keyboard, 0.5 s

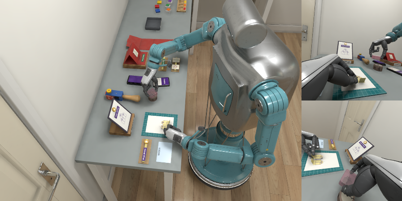R -48 1072 903, 18 96 -23, -79 0 -61, 26, tips 15 18 124, 16 73 126, 6 45 63. L 41 1130 719, -18 54 83, 95 30 1, 0, tips 15 -41 125, 17 -51 125, 7 -44 67. Base. Camera 1157, -4 78 62, 100 5 0

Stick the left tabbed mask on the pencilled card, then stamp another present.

R> x15 L> a1 f7 s1 k1 e1 l2
